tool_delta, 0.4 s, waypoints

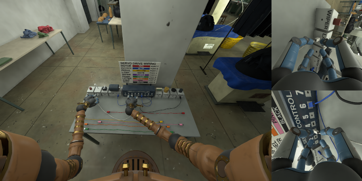R -34 888 614, 6 56 82, -81 51 -29, 39, tips 0 -29 179, 30 1 179, 1 30 178, -29 0 179. L -482 892 637, -1 56 83, -79 -52 34, 39, tips 0 29 179, 30 0 179, 0 -29 179, -29 0 179. Base. Head 0 50. Camera 973, 0 77 64, 100 0 0

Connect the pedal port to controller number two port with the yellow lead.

R569445446525532532501t500500500i499500499m500500500r500500500 L527502447477532468501t500500500i499500500m500500500r500500500 B500500500
